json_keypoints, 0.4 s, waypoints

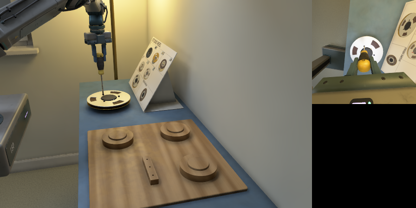R 434 517 1018, 0 0 -100, 96 28 0, 31. Base. Camera 379 -727 1320, 23 89 -40, 97 -25 0
{"arm": {"points": [433.4, 516.8, 1138.0, 409.4, 509.8, 1017.9, 458.5, 524.3, 1018.1]}, "base": [0.0, 0.0, 0.000]}

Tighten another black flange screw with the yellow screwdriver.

{"arm": {"points": [432.7, 519.5, 1134.8, 417.2, 531.9, 1014.6, 449.9, 506.3, 1014.9]}}
